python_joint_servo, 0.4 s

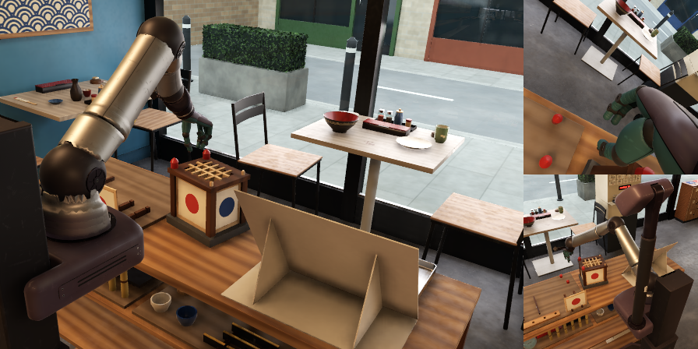R joints -8 53 28 74 -68 39 73, 684 245 1029, 1 0 -100, 100 -7 1, 30, tips 15 24 124, 23 69 125, 6 70 125, -10 40 66, -21 39 60. Torso joints 788. Base. Camera -459 -744 1580, 77 50 -39, 56 -83 5
arm.servo_j([-0.148, 0.921, 0.494, 1.291, -1.195, 0.679, 1.280])
arm.gripper.move(0.030)
arm.move_thumb(0.015, 0.024, 0.124)
arm.move_index(0.023, 0.069, 0.125)
arm.move_middle(0.006, 0.070, 0.125)
arm.move_ring(-0.010, 0.040, 0.066)
arm.move_little(-0.021, 0.039, 0.060)
torso.move(0.788)
base.move(0.000, 0.000, 0.000)

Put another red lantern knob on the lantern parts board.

arm.servo_j([0.021, 0.707, 0.527, 1.535, -1.129, 0.607, 1.213])
arm.gripper.move(0.029)
arm.move_thumb(0.015, 0.025, 0.124)
